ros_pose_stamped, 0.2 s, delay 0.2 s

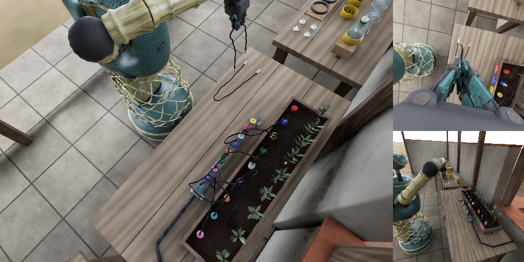R 571 116 389, 4 24 -97, 99 -16 0, 4. Camera 931 -605 1100, -28 30 -91, 81 59 -5
pose: {position: {x: 0.5713, y: 0.1156, z: 0.3886}, orientation: {x: -0.756, y: -0.643, z: -0.092, w: 0.080}}
gripper: {position: 0.0045}

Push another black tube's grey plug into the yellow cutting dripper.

pose: {position: {x: 0.5710, y: 0.1159, z: 0.3889}, orientation: {x: -0.756, y: -0.643, z: -0.092, w: 0.080}}
gripper: {position: 0.0003}
